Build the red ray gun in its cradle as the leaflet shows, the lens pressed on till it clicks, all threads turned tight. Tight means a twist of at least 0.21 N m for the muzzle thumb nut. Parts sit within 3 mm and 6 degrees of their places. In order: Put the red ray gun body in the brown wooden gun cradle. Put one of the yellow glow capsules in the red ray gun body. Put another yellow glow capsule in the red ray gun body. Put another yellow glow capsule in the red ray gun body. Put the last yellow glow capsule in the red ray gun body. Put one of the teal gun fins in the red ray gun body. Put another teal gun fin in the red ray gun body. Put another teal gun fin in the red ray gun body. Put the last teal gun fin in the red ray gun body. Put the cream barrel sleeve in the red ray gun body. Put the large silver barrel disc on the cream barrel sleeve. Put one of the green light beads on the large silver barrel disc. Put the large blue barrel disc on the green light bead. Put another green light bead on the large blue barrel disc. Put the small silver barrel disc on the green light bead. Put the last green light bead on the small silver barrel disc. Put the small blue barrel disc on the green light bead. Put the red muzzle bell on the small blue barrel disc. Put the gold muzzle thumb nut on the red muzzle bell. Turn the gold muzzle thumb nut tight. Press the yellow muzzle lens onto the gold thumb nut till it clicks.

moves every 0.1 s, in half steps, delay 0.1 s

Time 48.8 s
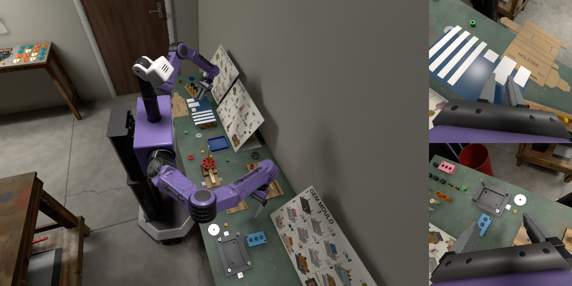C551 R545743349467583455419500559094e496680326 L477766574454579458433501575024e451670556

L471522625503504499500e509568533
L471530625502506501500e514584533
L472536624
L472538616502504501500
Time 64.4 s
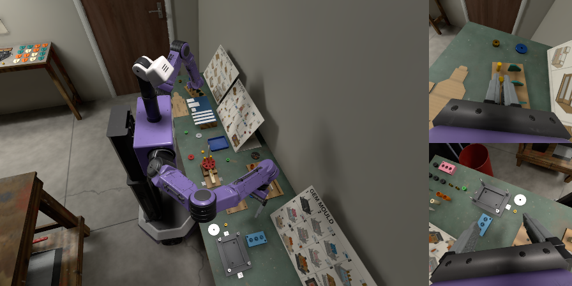C551 R545743350467583454419500559094e497680326 L458773616467565569590499544010e454663550

L528452391499464502500e531462444
L530456380499460502500e529466442
L531456379499458502500e526470443
L531456379499458502500e526472443
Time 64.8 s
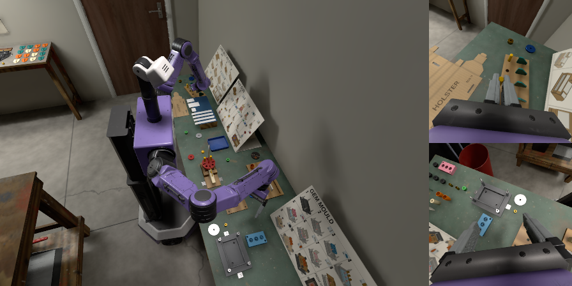C551 R545743349467583455419500559094e497680326 L464763593450564558576499565010e460653537

L532458377499458502500e526476443
L532466374499458502500e528482444
L533476373497458501500e530490448
L534486371497458501500e534496450
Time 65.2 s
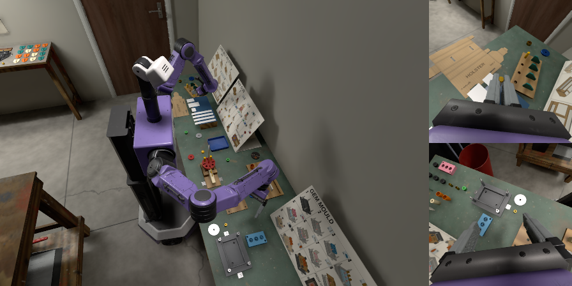C551 R545743349467583455419500559094e497680326 L469756573439564546559499580010e464650529

L536494368497458501500e537502453
L536498368499458502500e539508454
L537500366499458502500e535508456
L539500367500458500500e531510458
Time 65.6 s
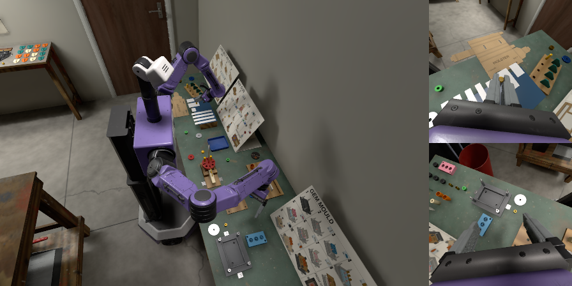C551 R545743349467583454419500559094e497680326 L475755549429564529537499593010e470649519

L539500367498458499500e527508460
L539498367498458499500e526510462
L537498366497458501500e524510465
L539498367497458501500e521512469
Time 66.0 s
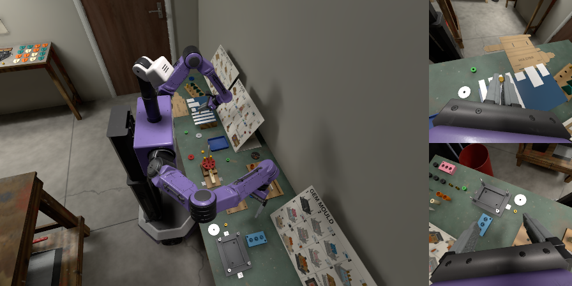C551 R545743349467583455419500559094e497680326 L483755525424565510512499599010e475651511

L539500367497458501500e519512472
L540498365497458501500e517512475
L542498367498458499500e516510480
L542498367500458500500
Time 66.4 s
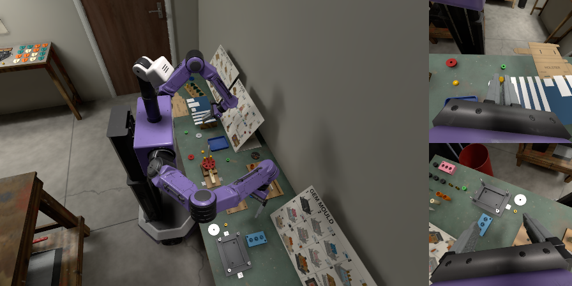C551 R545743349467583455419500559094e497680326 L490754500424564490486499599010e479653505

L542498367498458499500
L543498365497458501500
L542498367497458501500
L544498368497458501500
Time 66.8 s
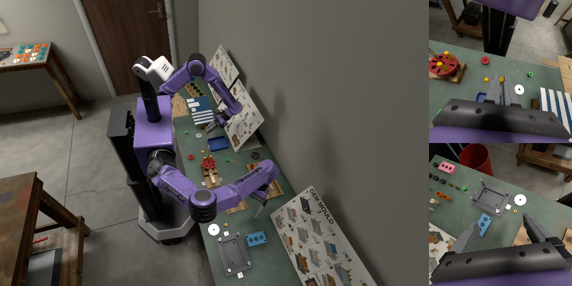C551 R545743349467583455419500559094e497680326 L497754476429565471462499592010e481655500

L545498369498458499500e510512471
L546498367498458499500
L544498368500458500500
L538502376498462499500
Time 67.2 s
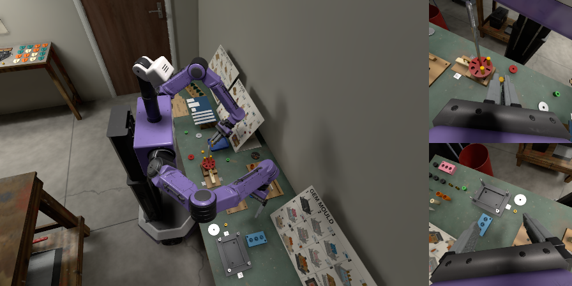C551 R545743349467583455419500559094e497680326 L506754449440565452437499578010e484658494

L529510389498468499500
L510522417498478499500
L491532446e514518493
L484534467e514518500
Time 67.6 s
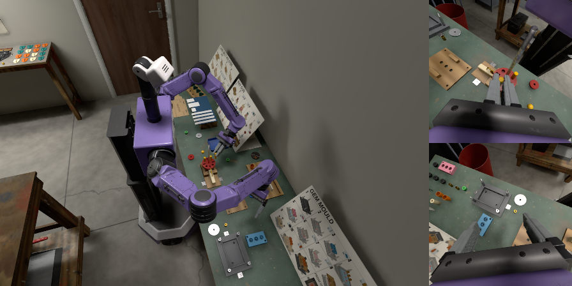C551 R545743349467583455419500559094e497680326 L509756433448565444427500568010e485660490

L484530477
L488522485
L492514490500498500500
L496506495
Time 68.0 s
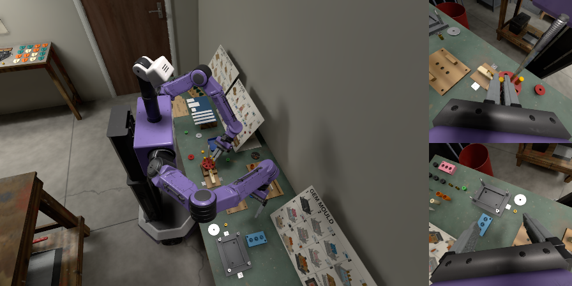C551 R545743349467583455419500559094e497680326 L506762429449565444426500567010e487662489

L498502499
hold
hold
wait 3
L500502500
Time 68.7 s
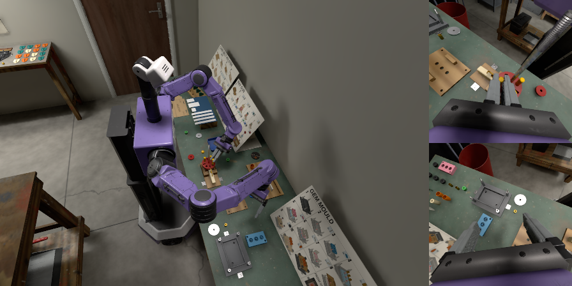C551 R545743349467583455419500559094e497680326 L506762429449565443425500567010e488663489

L500504500
L500508500
L500510500e507508507
L500512500e509512511
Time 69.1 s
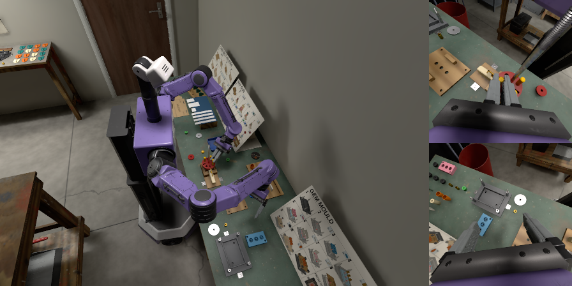C551 R545743349467583455419500559094e497680326 L506763429449565443426500567010e488664489

L500512500e510512514
L499512502e509512511
L500512500
L500512500
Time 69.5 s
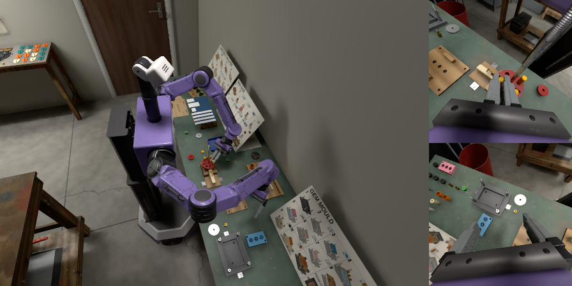C551 R545743349467583455419500559094e497680326 L506765429449564443426500567010e490665491

L500508500
L500504500
hold
hold
L500502500500500500510
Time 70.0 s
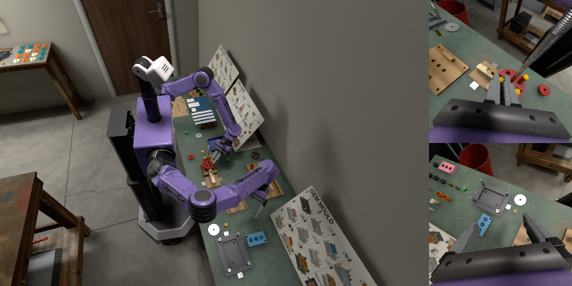C551 R545743349467583455419500559094e497680326 L506767429449564443426500567010e490667491

L500502500500500500506
hold
hold
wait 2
L504492508
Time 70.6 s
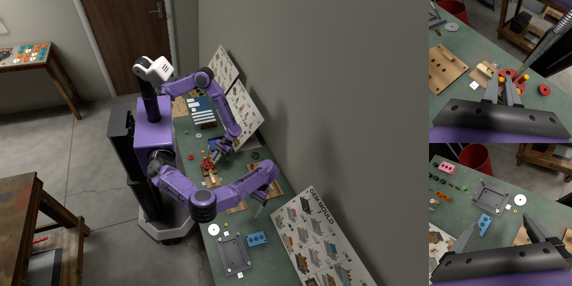C551 R545743349467583455419500559094e497680326 L506767429449564443426500567016e491667491

L510482517500500500508
L519472532500502500500
L519468551500506500500
L500478582501516498500
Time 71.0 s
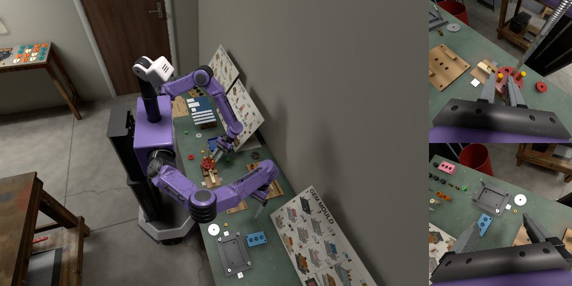C551 R545743349467583455419500559094e497680326 L508764432449565443426500567024e490665493

L478492608501526498500
L460502623502532497500e485480533
L456506630504534498500e484482528
L455506631504534498500e483482525
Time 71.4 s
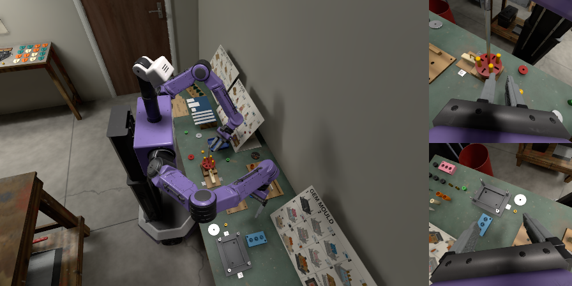C551 R545743349467583455419500559094e497680326 L503762455441566454439501579024e487661501

L456506630504536498500
L458506631502536497500
L458506631502536497500
L458506631502536497500
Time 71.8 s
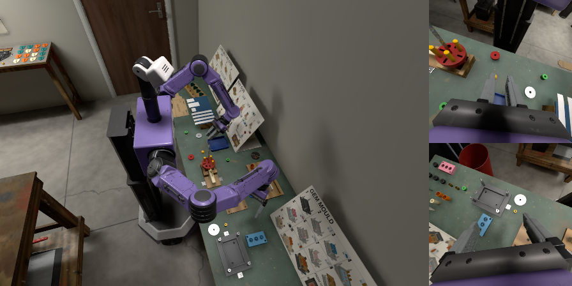C551 R545743349467583455419500559094e497680326 L497763476435568467455501589024e484659505

L458506631504536498500
L458506631504536498500
L459504632502534497500
L459504632502534497500
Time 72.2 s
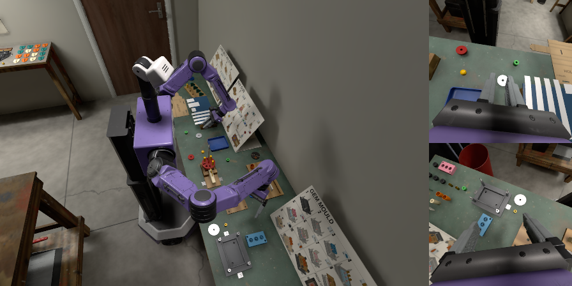C551 R545743349467583455419500559094e497680326 L489764500430570482476500597024e481656510

L460506630502536497500
L460506630502536497500
L460506630501536496500
L460506630501536496500
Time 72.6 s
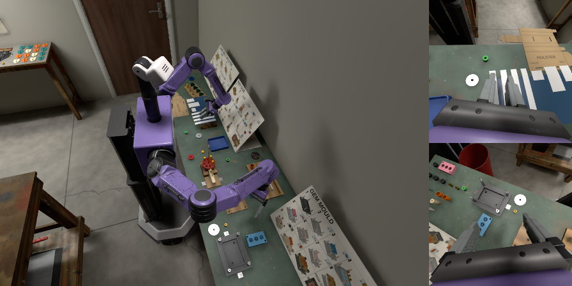C551 R545743349467583455419500559094e497680326 L482765524430571498497500600024e478655516

L462506631501536496500
L462504631501536496500
L462504631501536496500e471498543
L463504630501536496500e467500545
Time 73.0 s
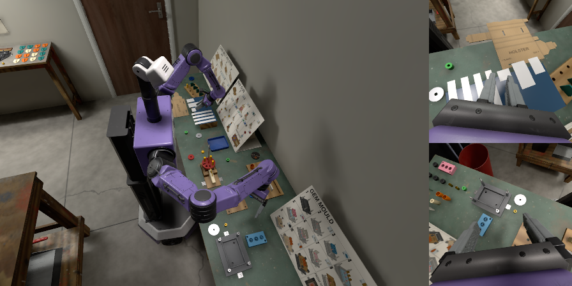C551 R545743349467583455419500559094e497680326 L475766549433573512519501598024e473654523

L463506630501534496500e467502545
L463506630501534496500e468504544
L463506630501536496500e464504546
L465504631501536496500e461506546
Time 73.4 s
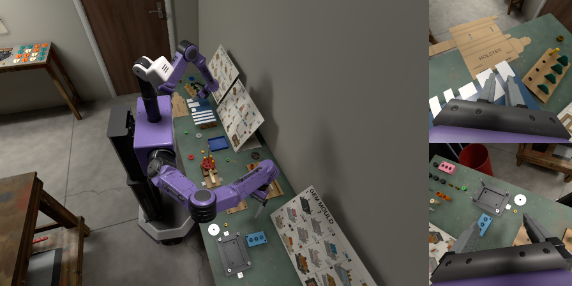C551 R545743349467583455419500559094e497680326 L469767572439575525539501592024e467654532

L465504631501536496500e457510546
L465504631501536496500e454512546
L464506628499536497500e451516547
L464504628499536497500e450518549
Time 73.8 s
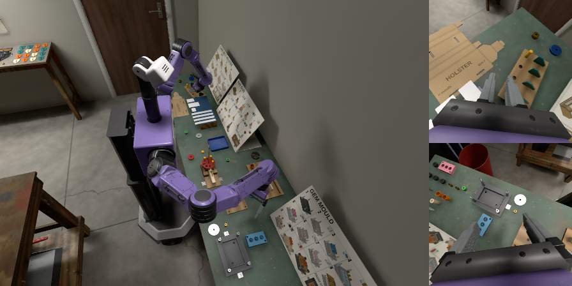C551 R545743349467583455419500559094e497680326 L461768599449577538560501580024e457657543

L465506626499534497500e449522547
L469512617501532496500
L474520599499528497500e474532535
L484530564499518497500e503530521
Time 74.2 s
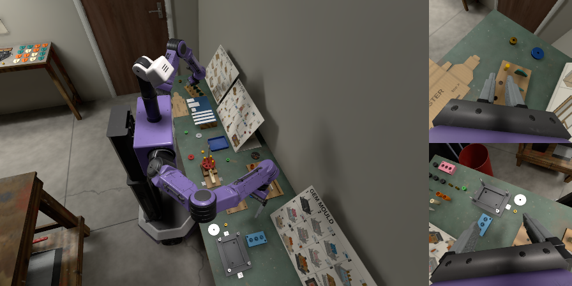C551 R545743349467583455419500559094e497680326 L456770619458579545573501568024e450660550

L493534529
L500526507
L503512499
hold
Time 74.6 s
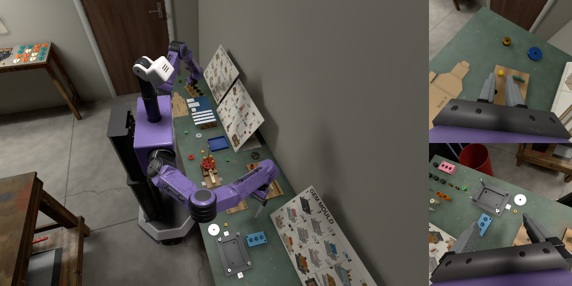C551 R545743349467583455419500559094e496680326 L454776624461579547577501564024e451665554

hold
hold
hold
hold
L496510507
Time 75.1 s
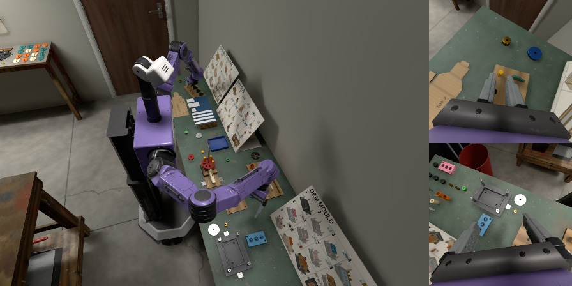C551 R545743349467583455419500559094e497680326 L455776624461579547577500564024e451666554

L490520515
L485530519
L485530519
L487524515
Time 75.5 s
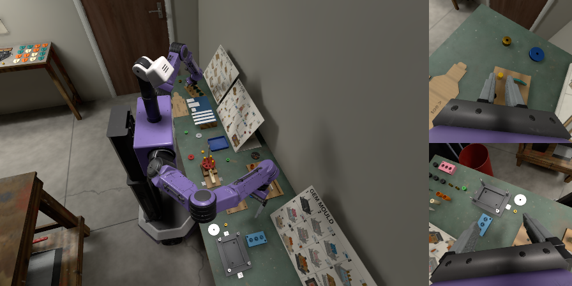C551 R545743349467583455419500559094e497680326 L453780627461579547577500564024e451668556

L492516509
hold
L497502501
hold
